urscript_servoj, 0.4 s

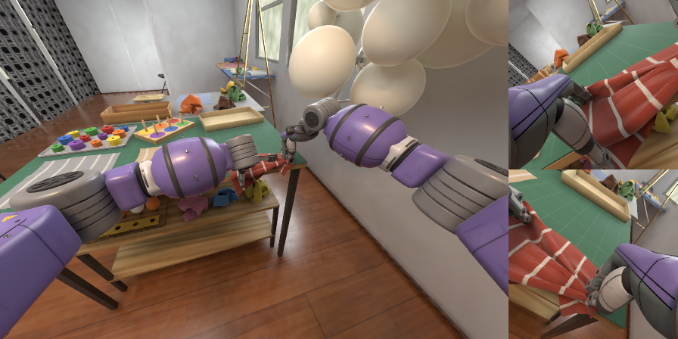R joints 116 26 -71 62 -115 61 -161, 733 -116 21, -1 4 -100, 96 29 0, 0, tips 12 41 122, 22 49 125, 5 53 125, -13 47 121. L joints 112 20 -82 85 25 -84 83, 692 57 -1, 24 7 -97, -93 -28 -25, 96, tips 15 12 123, 21 -106 124, 4 -107 125, -13 -107 122. Torso joints 246. Base. Head 0 37. Camera 219 0 362, 80 0 -60, 0 -100 0
servoj([2.0231, 0.4533, -1.2429, 1.0866, -2.0002, 1.0693, -2.8073]) # right
rq_move(255) # right
set_thumb([0.012, 0.041, 0.122]) # right
set_index([0.022, 0.049, 0.125]) # right
set_middle([0.005, 0.053, 0.125]) # right
set_ring([-0.013, 0.047, 0.121]) # right
servoj([1.9601, 0.3524, -1.4297, 1.4844, 0.4348, -1.4596, 1.4438]) # left
rq_move(0) # left
set_thumb([0.015, 0.012, 0.123]) # left
set_index([0.021, -0.106, 0.124]) # left
set_middle([0.004, -0.107, 0.125]) # left
set_ring([-0.013, -0.107, 0.122]) # left
set_torso([0.246])
set_base([0.000, 0.000, 0.0000])
set_head([0.0002, 0.6489])

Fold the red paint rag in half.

servoj([2.0232, 0.4498, -1.2427, 1.0793, -1.9989, 1.0681, -2.8112]) # right
set_thumb([0.019, 0.071, 0.106]) # right
set_index([0.018, 0.026, 0.113]) # right
set_middle([0.005, 0.042, 0.119]) # right
servoj([1.9750, 0.3320, -1.3864, 1.4068, 0.5450, -1.4508, 1.3630]) # left
set_thumb([0.015, 0.013, 0.122]) # left
set_index([0.021, -0.106, 0.125]) # left
set_middle([0.004, -0.107, 0.126]) # left
set_head([0.0018, 0.6493])
